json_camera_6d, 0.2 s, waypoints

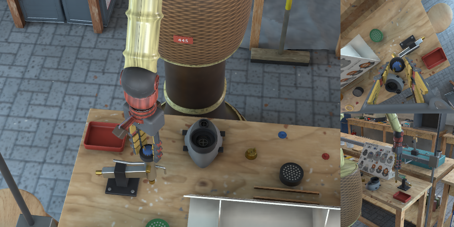R -57 95 1469, 4 61 79, -77 -48 41, 44. Camera 1405, -4 -61 -79
{"arm": {"position": [-0.057, 0.095, 1.469], "rotation": [-0.631, 0.630, -0.452, -0.774, -0.484, 0.408], "gripper": 0.044}}

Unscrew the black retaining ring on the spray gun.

{"arm": {"position": [-0.057, 0.094, 1.469], "rotation": [-0.617, 0.640, -0.459, -0.786, -0.472, 0.398], "gripper": 0.054}}
